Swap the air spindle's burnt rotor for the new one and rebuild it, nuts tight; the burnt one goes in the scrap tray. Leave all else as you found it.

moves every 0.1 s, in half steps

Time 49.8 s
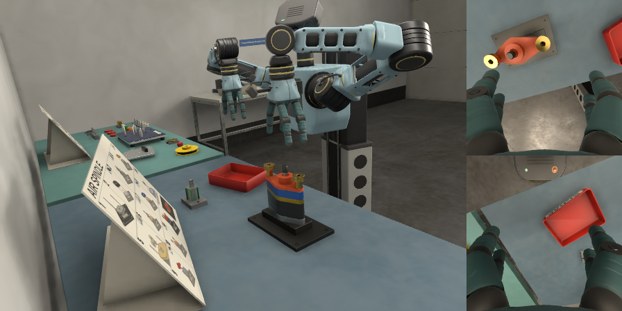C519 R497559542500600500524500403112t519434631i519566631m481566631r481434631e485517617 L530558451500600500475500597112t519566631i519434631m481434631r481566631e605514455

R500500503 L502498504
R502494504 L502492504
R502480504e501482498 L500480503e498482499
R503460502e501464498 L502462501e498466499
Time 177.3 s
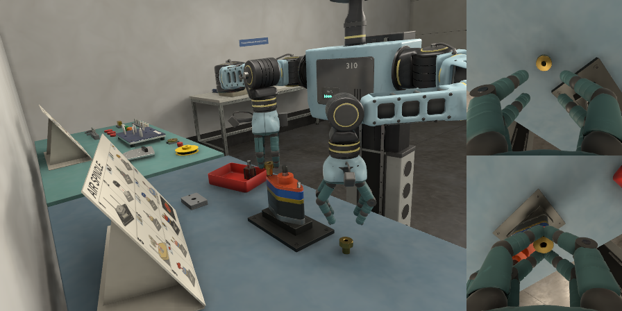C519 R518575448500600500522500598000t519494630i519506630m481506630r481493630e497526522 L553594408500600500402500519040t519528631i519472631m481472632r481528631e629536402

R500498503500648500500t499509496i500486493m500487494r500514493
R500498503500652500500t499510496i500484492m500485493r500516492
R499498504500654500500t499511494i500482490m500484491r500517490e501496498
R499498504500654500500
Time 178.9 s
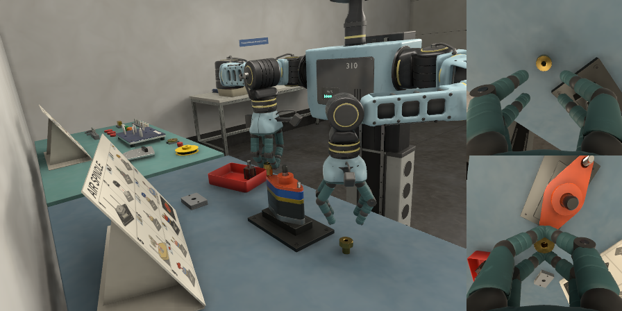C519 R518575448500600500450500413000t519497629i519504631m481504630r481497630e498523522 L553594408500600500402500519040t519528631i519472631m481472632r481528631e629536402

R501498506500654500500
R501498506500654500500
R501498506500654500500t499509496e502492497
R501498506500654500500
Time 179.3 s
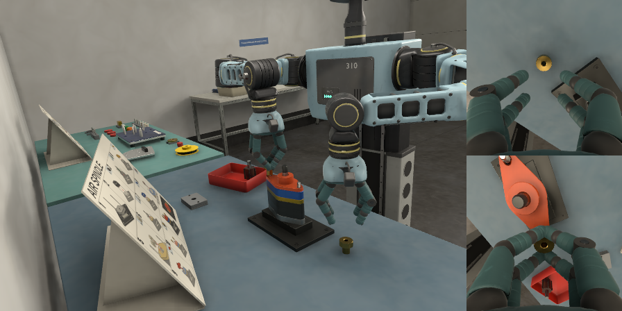C519 R518575448501600500400501495000t520497629i519504630m481504629r481497630e498522522 L553594408500600500402500519040t519528631i519472631m481472632r481528631e629536402

R501498506500654500500
R501498506500654500500
R502498504500646500500e503488500
R502498504500604500500t499504497i500489494m500491495r500509495
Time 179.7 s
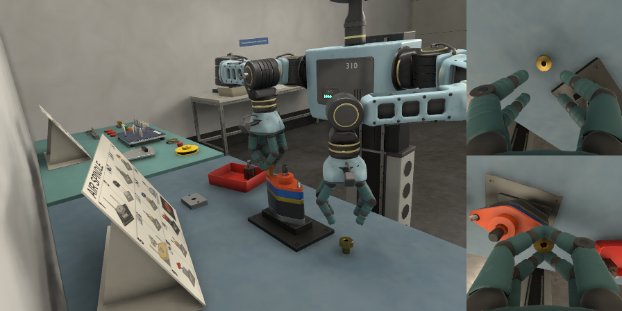C519 R518575448500600499425501566000t520497630i519504630m481504629r481497630e497521522 L553594408500600500402500519040t519528631i519472631m481472632r481528631e629536402

R502498504500546500500t499496500i500501498m500502499r500498499
R502498504500468500500t499490501i500510500m500510501r500490501
R502496504500406500500t499489502i500512501m500511502r500489501
R502496504500368500500t499489502i500512502m500512503r500489502
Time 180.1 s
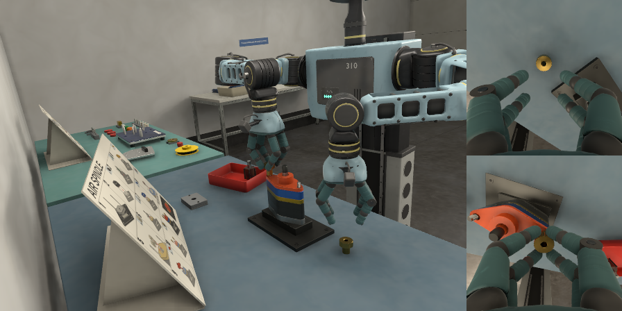C519 R518575448500600500419500558009t519487631i519512630m481512630r481488631e498521522 L553594408500600500402500519040t519528631i519472631m481472632r481528631e629536402

R501498506500352500500i500509501r500493501e501508496
R499500504500348500500t500499500i500503500m500502500r500498500
R499500502500346500500t500502500i500499500m500499500r500501500
R499500502500346500500
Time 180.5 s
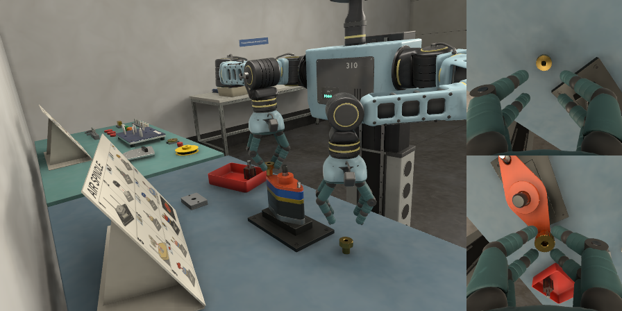C519 R518575448500600500403500474016t519485631i519516631m481516631r481484631e498522522 L553594408500600500402500519040t519528631i519472631m481472632r481528631e629536402

R500500503500346500500i500498500e501504498
R502500504500346500500
R500498503500346500500
R500498503500346500500
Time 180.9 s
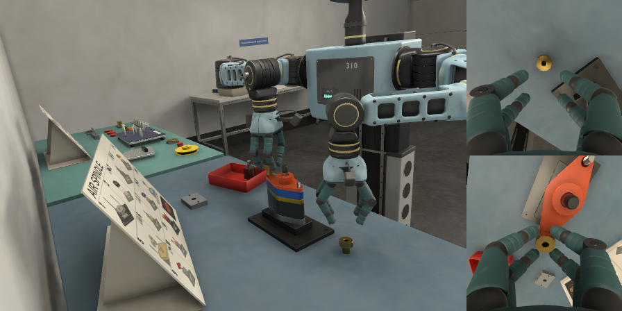C519 R518575448500600500449500414014t519485631i519515631m481515631r481485631e498523522 L553594408500600500402500519040t519528631i519472631m481472632r481528631e629536402

R500498503500346500500e501504498
R500498503500344500500
R500498503500344500500
R500498503500346500500e501502498
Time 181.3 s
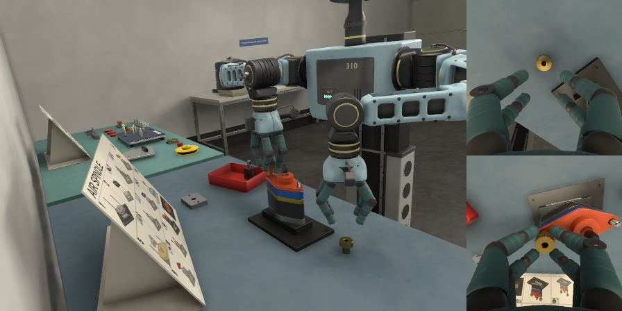C519 R518575448500600500546500411014t519485631i519515631m481515631r481485631e497524522 L553594408500600500402500519040t519528631i519472631m481472632r481528631e629536402

R500500503500346500500
R499500504500346500500
R499500504500346500500
R500500503500346500500e501502498
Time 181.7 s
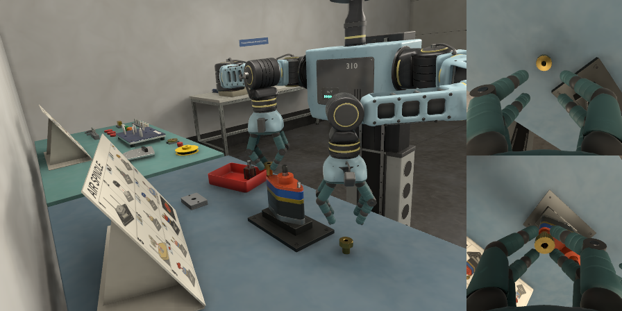C519 R518575448500600500598500480014t519485631i519515631m481515631r481485631e497525522 L553594408500600500402500519040t519528631i519472631m481472632r481528631e629536402

R500498503500346500500
R500498503500346500500
R502498504500346500500
R502500504500346500500e501502498
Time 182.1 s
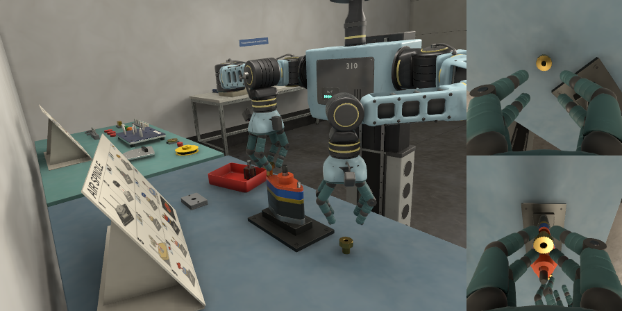C519 R518575448500600500577500564014t519485631i519515631m481515631r481485631e497526522 L553594408500600500402500519040t519528631i519472631m481472632r481528631e629536402

R500500503499346502500t500505500i500495500m500494500r500505500
R500498503497346500500
R500498503498354499500t500505500m500494500r500505500
R500498503500394500500t500505500i500495500m500494500r500505500e501500498
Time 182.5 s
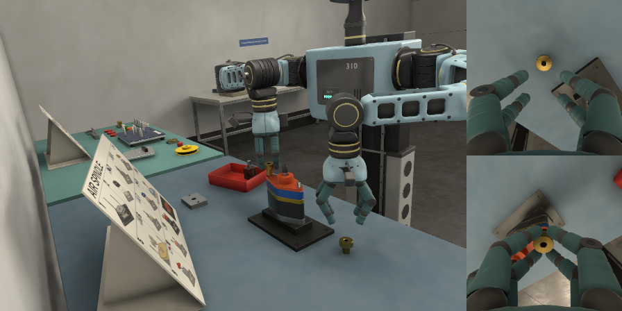C519 R518575448500600500510500599005t519490631i519511631m481510632r481489631e497526522 L553594408500600500402500519040t519528631i519472631m481472632r481528631e629537402

R500498503500442500500t499500500i500495500m500494500r500501500
Rt500499500i500495500
R502500504t500501500i500499500m500497499r500503499
Rt500507498i500493496m500490495r500511496
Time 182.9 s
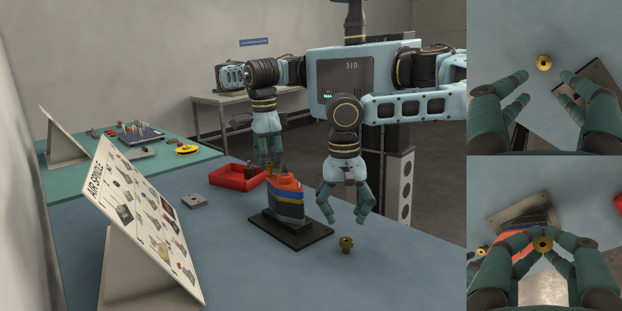C519 R518575448500600500485500599000t519492631i519508631m481507632r481489632e497526522 L553594408500600500402500519040t519528631i519472631m481472632r481528631e629536402

Rt499511495i500486492m500484491r500518492
R500500503500526500500t499514493i500481490m500480488r500521489
R500498503500574500500
R500498503500618500500e502494497
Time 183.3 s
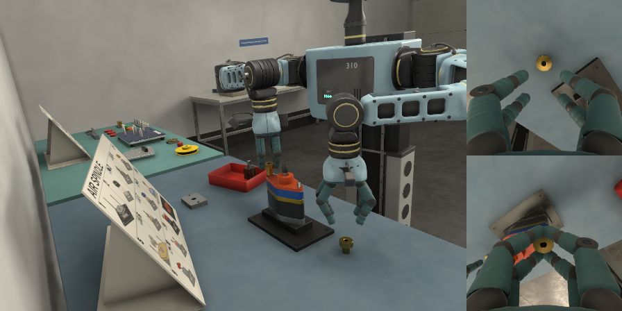C519 R518575448500600500508500600000t519494630i519506630m481505631r481493631e497526522 L553594408500600500402500519040t519528631i519472631m481472632r481528631e629536402

R500498503500642500500
R500498503500652500500
R499498504500654500500
R499498504500656500500e501494498
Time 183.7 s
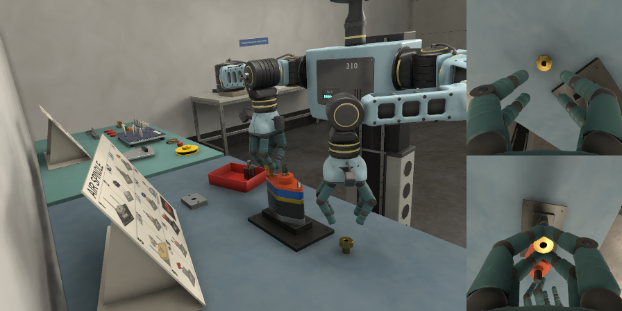C519 R518575448500600500581500558000t519494630i519506630m481504631r481493631e497526522 L553594408500600500402500519040t519528631i519472631m481472632r481528631e629536402

R499498504500654500500
R499496504500654500500
R499496504500654500500
R499496504500656500500e502494497
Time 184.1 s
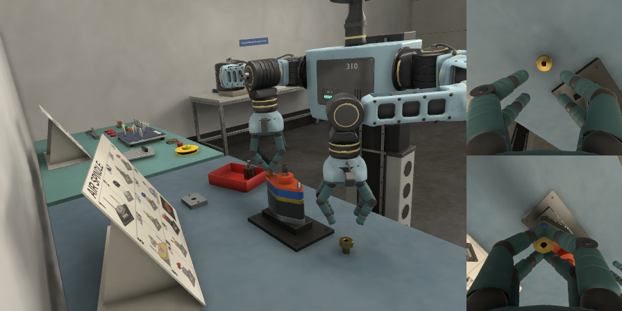C519 R518575447500600500599500484000t519494630i519506630m481505631r481493631e497525522 L553594408500600500402500519040t519528631i519472631m481472632r481528631e629537402

R501498506500656500500
R500496507500656500500
R500496507500656500500
R500496507500654500500e501496498
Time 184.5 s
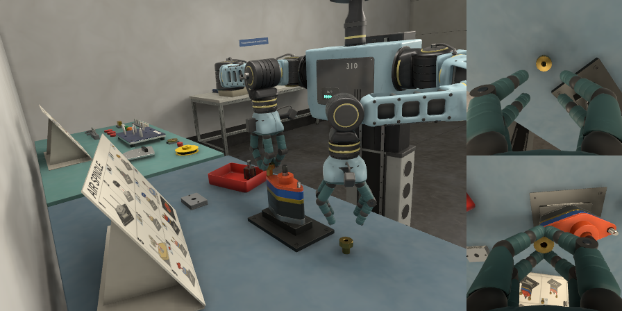C519 R518575447500600500538500408000t519495630i519506630m481505631r481493630e497525522 L553594408500600500402500519040t519528631i519472631m481472632r481528631e629536402

R501496506500654500500
R501496506498654499500e502488497
R501496506498656499500
R502496507500656500500
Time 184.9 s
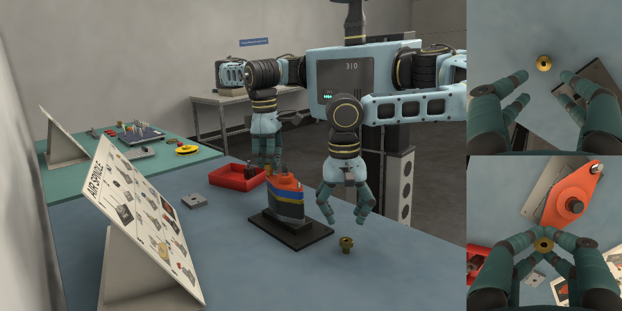C519 R518576447500600500452500412000t519495630i519506630m481505631r481493630e497523522 L553594408500600500402500519040t519528631i519472631m481472632r481528631e629536402

R502496507500656500500
R502496507500654500500e502492497
R502496507500654500500
R502496507500654500500
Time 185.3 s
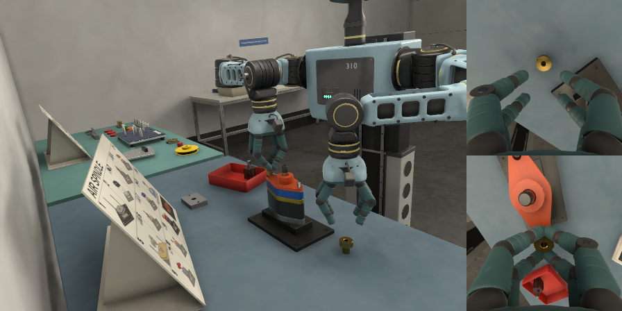C519 R518576448500600500401500483000t519495630i519506630m481505631r481493630e498522522 L553594408500600500402500519040t519528631i519472631m481472632r481528631e629536402

R501496506500654500500e502494497
R501496506500656500500
R502496504499656502500
R502496504499628502500t499510495i500485492m500484491r500516492e503488500
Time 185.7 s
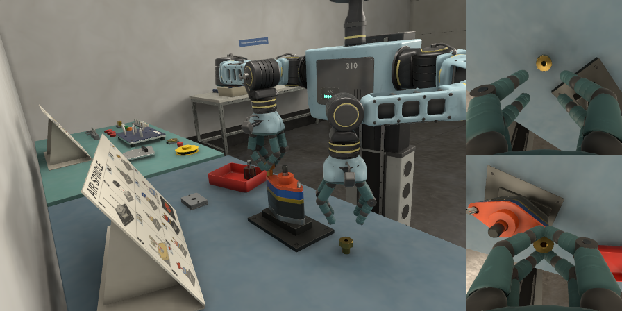C519 R518576448500600500418500558000t519495630i519506630m481505631r481493631e498522522 L553594408500600500402500519040t519528631i519472631m481472632r481528631e629536402

Rt499502498i500494496m500494496r500507496
R502496504500506500500t499494501i500505500m500506500r500496500
R502496504500434500500t499491501i500508501m500510501r500492501
R502496504500384500500t499491501i500509501m500510501r500492501
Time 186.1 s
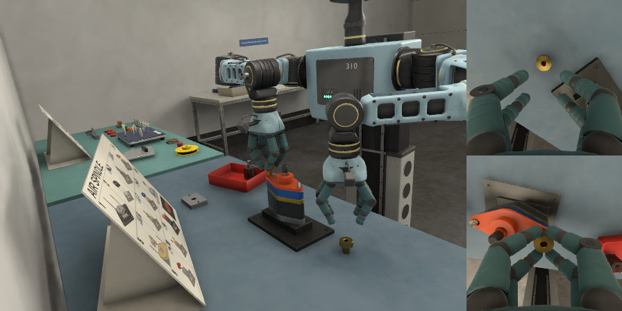C519 R518575448500600500424500565008t519488631i519511631m481511631r481488631e498521522 L553594408500600500402500519040t519528631i519472631m481472632r481528631e629536402

R502498504500358500500t500493501i500508501m500509501r500493501
R499500504500350500500t500498500i500503500m500503500r500497500e500510497
R499500504500346500500t500501500r500500499
R498498503500346500500i500499500m500499500
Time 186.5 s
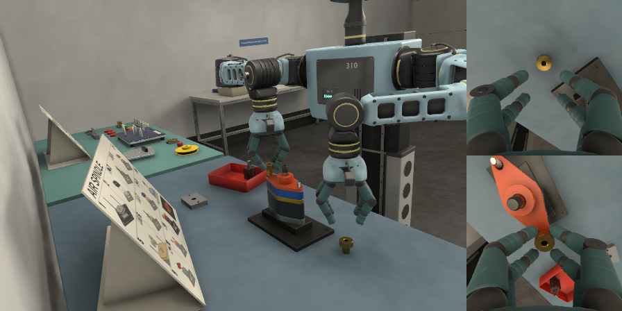C519 R518575448500600500401500484016t518484631i519516631m481516631r481485631e498522522 L553594408500600500402500519040t519528631i519472631m481472632r481528631e629536402

R500498503500346500500i500499500m500499500r500501500e500506500
R500500503500346500500
R500500503500346500500i500499500
R500500503500346500500e500506500
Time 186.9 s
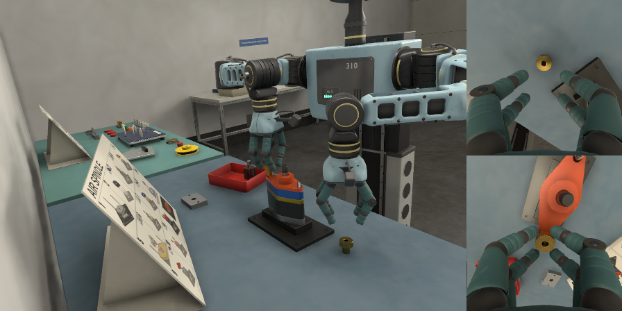C519 R518575448500600500441500419014t518485631i519515631m481515631r481485631e497524522 L553594408500600500402500519040t519528631i519472631m481472632r481528631e629536402

R500498503500346500500
R500498503500346500500
R500498503500346500500e501500498
R500500503500346500500
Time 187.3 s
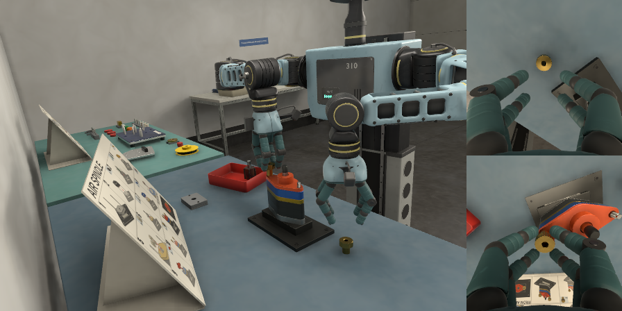C519 R518575448500600499536499407014t518485631i519515631m481515631r481485631e497524522 L553594408500600500402500519040t519528631i519472631m481472632r481528631e629536402

R500498503500346500500
R500498503500346500500
R502498504500346500500e501504498
R502500504500346500500
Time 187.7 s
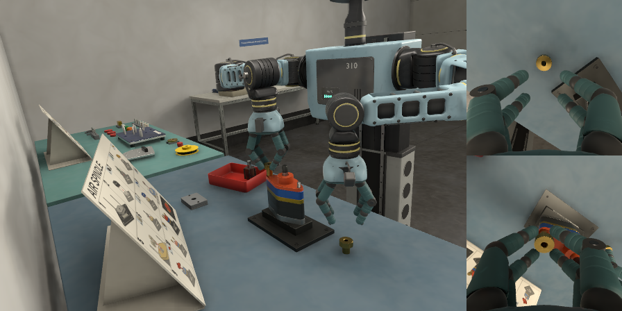C519 R518575448501600500595499470014t518485631i519515631m481515631r481485631e497525522 L553594408500600500402500519040t519528631i519472631m481472632r481528631e629536402

R500500503499346502500
R500500503499346502500e501502498
R500498503499346502500
R500498503499346502500
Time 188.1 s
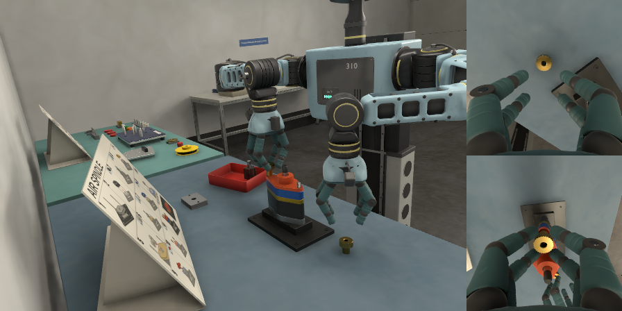C519 R518575448500600500589500546014t518485631i519515631m481515631r481485631e497526522 L553594408500600500402500519040t519528631i519472631m481472632r481528631e629537402

R500498503500346500500e502500497
R500500503500346500500t500506500i500495500m500494500r500505500
R499498504500346500500
R499500504499372502500t500506500i500495500m500494500r500505500
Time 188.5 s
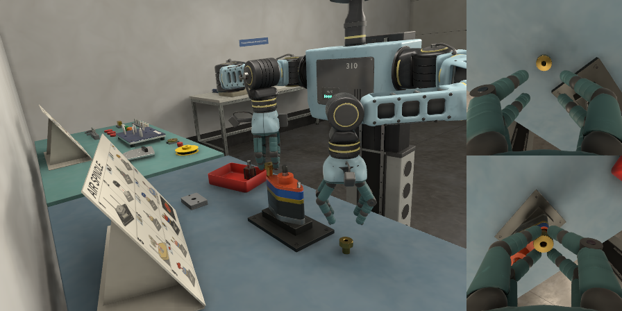C519 R518575448501600500520500598007t518489631i519512631m481512631r481488631e497526522 L553594408500600500402500519040t519528631i519472631m481472632r481528631e629536402

R500498503499420502500t500500499i500495500m500494500r500506500
R502498504t500498500i500495500m500494500r500501500
R502498504500488500500i500495500r500501499
Rt500506498i500493497m500492496r500509496
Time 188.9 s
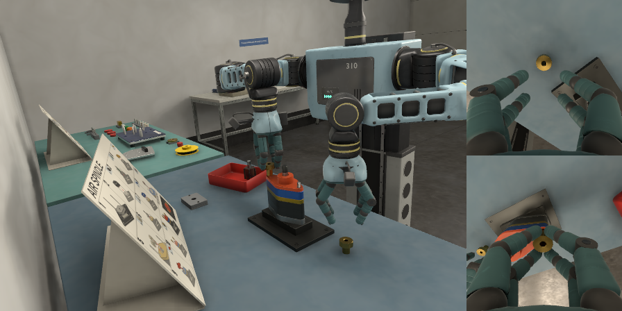C519 R518575448500600500485500599002t519489631i519507632m481507632r481489632e497527522 L553594408500600500402500519040t519528631i519472631m481472632r481528631e629536402

Rt500511496i500488493m500488493r500515493
Rt500511496i500488493m500487493r500516493
R500498503500508500500
R502498504500550500500e501496498
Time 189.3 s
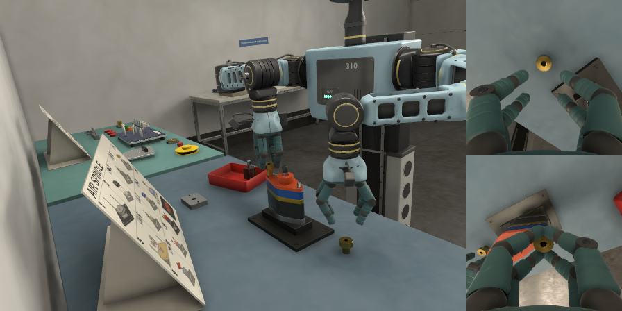C519 R518575448500600500488500599000t519493630i519506630m481505631r481493631e497527522 L553594408500600500402500519040t519528631i519472631m481472632r481528631e629536402

R502498504500598500500
R500498503500632500500
R500498503500648500500t499509496i500487493m500486492r500515493e500494503
R500498503500652500500t499510495i500485492m500484491r500517492
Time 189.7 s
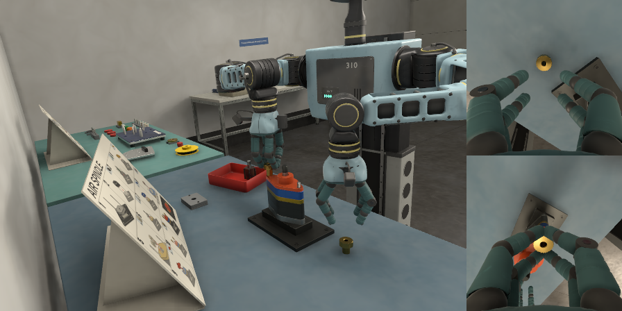C519 R518575448500600500558500582000t519494630i519506630m481505631r481493631e497526522 L553594408500600500402500519040t519528631i519472631m481472632r481528631e629536402

R499498504500654500500t499511495i500483491m500482490r500518491
R499498504500656500500r500518490
R499498504500656500500e501492498
R499498504500656500500
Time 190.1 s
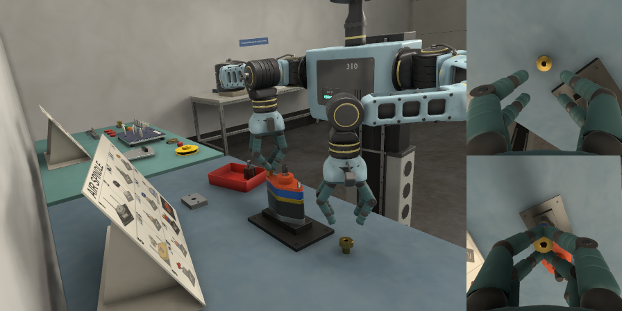C519 R518575448500600500599500517000t519494630i519506630m481505631r481493630e497526522 L553594408500600500402500519040t519528631i519472631m481472632r481528631e629537402

R499498504500654500500
R501498506500654500500
R501498506500654500500e501498498
R500498507500656500500
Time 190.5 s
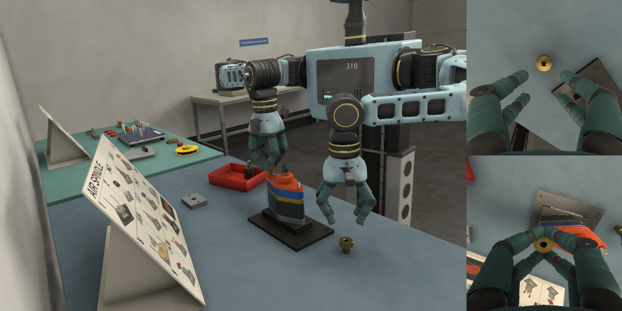C519 R518576447500600500567500426000t519494630i519506630m481505631r481493630e497525522 L553594408500600500402500519040t519528631i519472631m481472632r481528631e629536402

R500498507500656500500
R500498507500656500500e501496498
R501498506500654500500
R501498506500654500500e502490501
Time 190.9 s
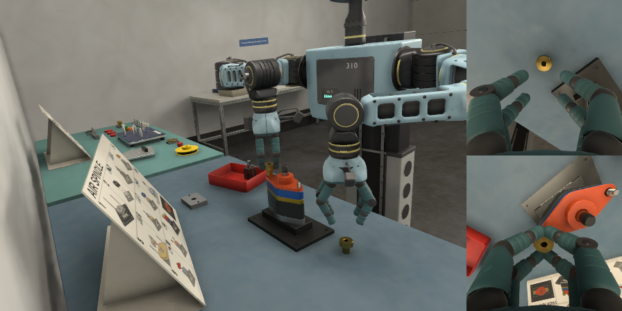C519 R518576447500600500495500400000t519495630i519506630m481505631r481494630e497524522 L553594408500600500402500519040t519528631i519472631m481472632r481528631e629536402

R501498506498654499500
R501498506498656499500
R502498507500656500500e500494503
R502498507500656500500
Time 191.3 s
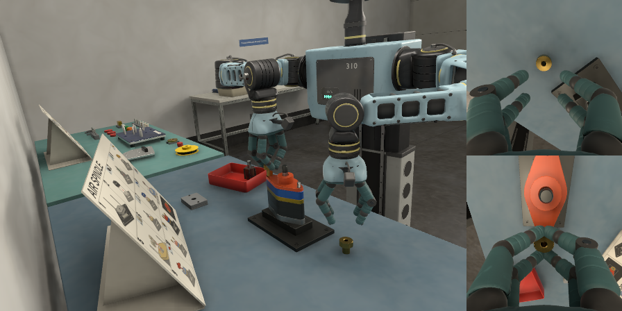C519 R518576448500600500419500442000t519495630i519506630m481505631r481494630e497523522 L553594408500600500402500519040t519528631i519472631m481472632r481528631e629536402

R502498507500654500500
R501498506500654500500e502492497
R501498506500654500500
R502498504500656500500
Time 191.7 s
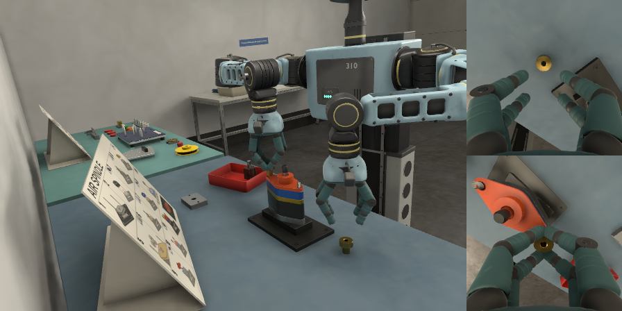C519 R518576448500600500407500538000t519494630i519506630m481505631r481494630e498522522 L553594408500600500402500519040t519528631i519472631m481472632r481528631e629536402

R502498504500646500500m500483490r500517491e502492501
R502498504500602500500t499506497i500489494m500489494r500511494
R502498504500544500500t499497499i500500498m500500498r500500498
R502498504500468500500t499492501i500508501m500509501r500493501
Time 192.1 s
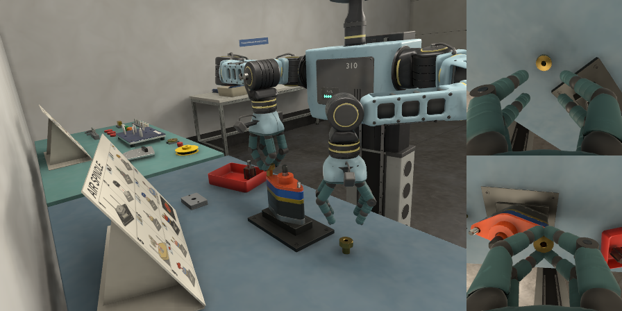C519 R518576448500600500438500579000t519492630i519507630m481506630r481492630e498521522 L553594408500600500402500519040t519528631i519472631m481472632r481528631e629536402

R502498504500408500500t499491501i500509501m500510501r500492501
R502498504500368500500t500492501i500509501m500510501r500492501
R502498504500352500500t500495501i500507501m500505500e500506500
R499498504498348499500t500499500i500502500m500501500r500498500
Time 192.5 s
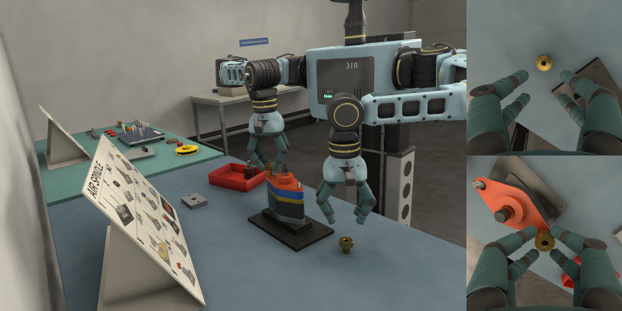C519 R518576448500600500402500518017t519483631i519516631m481516631r481484631e498522522 L553594408500600500402500519040t519528631i519472631m481472632r481528631e629536402

R498498503498346499500t500501500i500499500
R498500503500346500500m500499500r500501500e500506500
R500500503500346500500
R500500503500346500500
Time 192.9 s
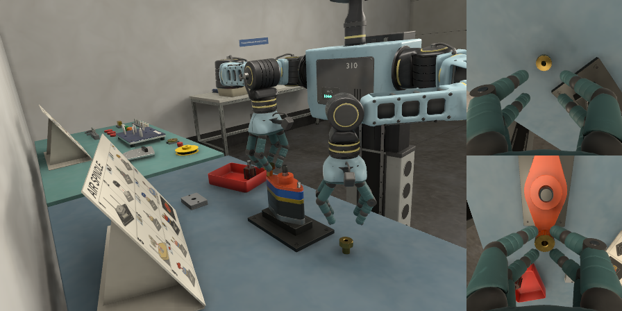C519 R518576448500600500425500434014t519485631i519515631m481515631r481485631e497523522 L553594408500600500402500519040t519528631i519472631m481472632r481528631e629536402

R502498504500346500500e501504498
R500498503500346500500
R500498503500346500500
R500500503500346500500e500506500
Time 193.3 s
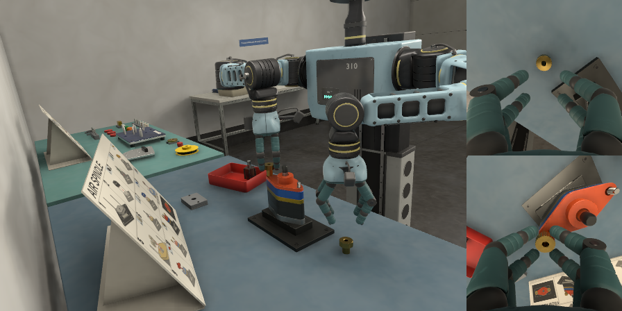C519 R518575448500600500504500400014t519485631i519515631m481515631r481485631e497524522 L553594408500600500402500519040t519528631i519472631m481472632r481528631e629537402

R500500503500346500500
R500500503500346500500
R500498503500346500500e501502498
R500498503500346500500
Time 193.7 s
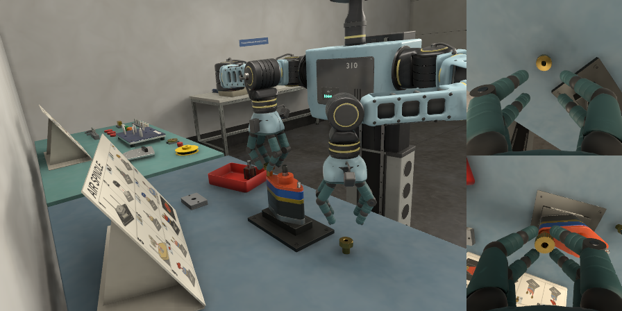C519 R518576448500600500580500440014t519485631i519515631m481515631r481485631e497525522 L553594408500600500402500519040t519528631i519472631m481472632r481528631e629536402

R500498503500346500500
R500500503500346500500
R500500503500346500500e501504498
R500500503500346500500
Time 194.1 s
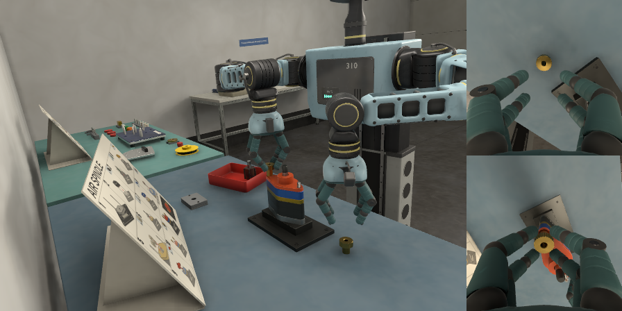C519 R518576448500600500599500514014t519485631i519515631m481515631r481485631e497526522 L553594408500600500402500519040t519528631i519472631m481472632r481528631e629536402

R500498503500346500500
R502498504500346500500e501502498
R502498504499346502500t500504500i500496500m500495500r500504500
R502500504497346500500
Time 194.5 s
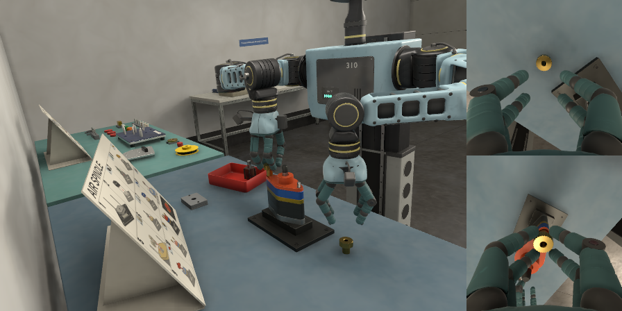C519 R518575448500600500551500586013t519486631i519514631m481514631r481486631e497526521 L553594408500600500402500519040t519528631i519472631m481472632r481528631e629536402

R499502504498354499500t500505500i500495500m500495500r500505500e499500502
R499502504500396500500t500500501i500495500m500495500r500505500
R500502503500444500500t500499500i500495500m500495500r500505500
R502500504500478500500t500498500i500495500m500495500r500505500
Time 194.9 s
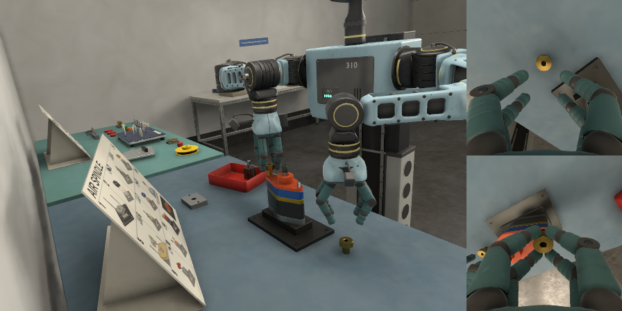C519 R518576448500600500486500599005t519488631i519509631m481508631r481490632e497526522 L553594408500600500402500519040t519528631i519472631m481472632r481528631e629536402

R500500503t500503499i500497499m500497499r500504498
Rt500508497i500490495m500491495r500510495
Rt500511496i500487493m500488493r500514493
hold
